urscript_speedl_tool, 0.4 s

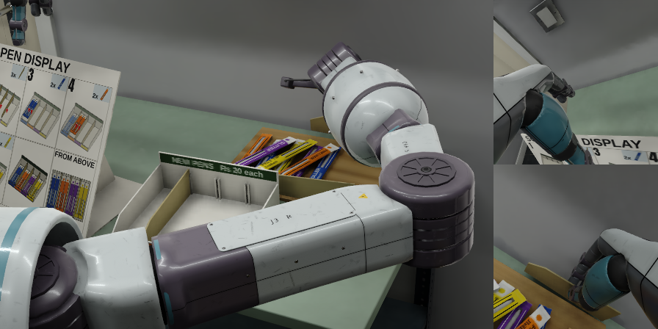R 173 785 1454, 11 96 25, 36 -27 89, 0, tips 21 49 153, 29 67 154, 5 66 154. L -420 532 1417, 0 100 0, -9 0 -100, 119, tips 22 14 152, 30 -130 154, 6 -130 154. Base. Camera 852, -3 52 86, 100 5 0

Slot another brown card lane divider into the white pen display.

speedl(in_tool([0.013, 0.017, -0.157, 0.02, 0.03, -0.11]), a=5) # right
rq_move(254) # right
set_thumb([0.000, 0.000, 0.000]) # right
set_index([0.000, 0.000, 0.000]) # right
set_middle([0.000, 0.000, 0.000]) # right
speedl(in_tool([0.000, 0.000, 0.000, 0.00, 0.00, 0.00]), a=5) # left
rq_move(0) # left
set_thumb([0.000, 0.000, 0.000]) # left
set_index([0.000, 0.000, 0.000]) # left
set_middle([0.000, 0.000, 0.000]) # left
set_base([0.000, 0.000, 0.000])
